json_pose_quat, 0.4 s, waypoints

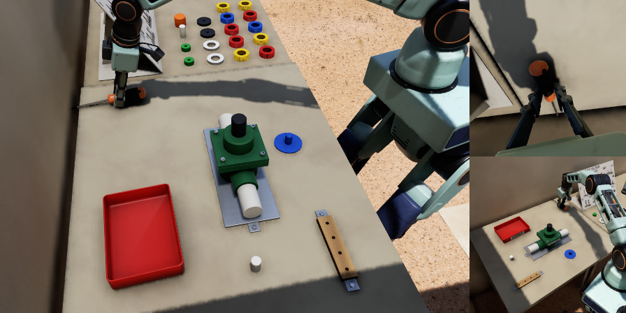R 669 -393 27, 25 -16 -95, 19 97 -12, 30. Base. Camera 726 516 717, -27 -62 -74, -92 40 1
{"arm": {"position": [0.669, -0.393, 0.027], "rotation": [0.135, 0.089, 0.984, -0.071], "gripper": 0.030}, "base": [0.000, 0.000, 0.000]}

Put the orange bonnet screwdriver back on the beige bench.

{"arm": {"position": [0.680, -0.393, 0.023], "rotation": [0.144, 0.086, 0.983, -0.071], "gripper": 0.052}}
